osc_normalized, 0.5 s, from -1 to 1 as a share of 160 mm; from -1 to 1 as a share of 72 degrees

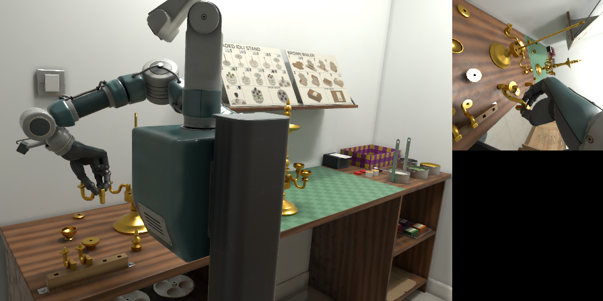R 391 81 221, -40 -25 -88, 48 -88 3, 7, tips 16 37 124, 24 58 124, 6 59 124, -10 43 56, -22 42 51. Base. Camera -524 414 534, 75 -63 -21, -63 -77 5

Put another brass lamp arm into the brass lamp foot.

[0.429, -0.058, 0.415, 0.014, -0.013, 0.282, 0.99, 0.000, 0.000, 0.000, 0.000, 0.000, 0.000, 0.000, 0.000, 0.000, 0.000, 0.000, 0.000, 0.000, 0.000, 0.000, 0.000, 0.000, 0.000]
